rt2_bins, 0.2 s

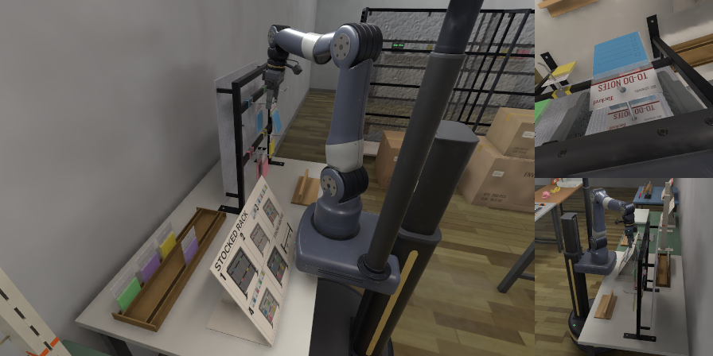R 367 -254 464, 11 1 -99, -4 100 0, 81. Base. Camera 87 706 749, 25 -81 -53, -95 -30 1

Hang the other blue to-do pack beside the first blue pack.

0 135 128 126 129 106 128 77 128 128 128
